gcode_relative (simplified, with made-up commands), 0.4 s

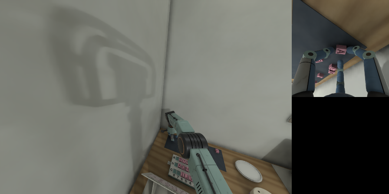R 681 -94 24, 2 -23 -97, 91 -41 11, 38, tips 0 -27 146, 24 13 146, -23 14 146. Base. Camera 65 203 742, 90 -7 -44, -7 -100 0

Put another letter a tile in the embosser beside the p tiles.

G91 G1 X0.1 Y0.0 Z-0.6 A0.0 B0.0 C0.0 S30.1
M100 (thumb) 0.0 3.9 -0.4
M100 (index) -4.1 -2.0 0.0
M100 (middle) 4.1 -2.1 0.0
